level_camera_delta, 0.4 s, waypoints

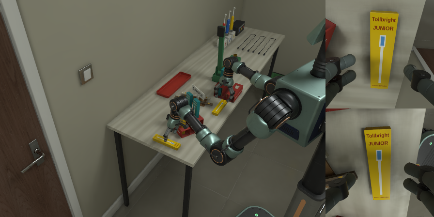R 383 1058 1482, -11 98 -17, 84 0 -54, 64, tips 0 -41 146, 12 40 146, -12 40 147. L 36 1059 1135, -18 98 11, -52 0 -86, 63, tips 0 41 146, 12 -40 146, -12 -40 146. Base. Camera 1130, 0 61 79, 100 0 0

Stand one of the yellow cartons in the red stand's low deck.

R500533499499501500486t500508500i500492500m500492500 L498532499500499500486t500492500i500508500m500508500 B500500500
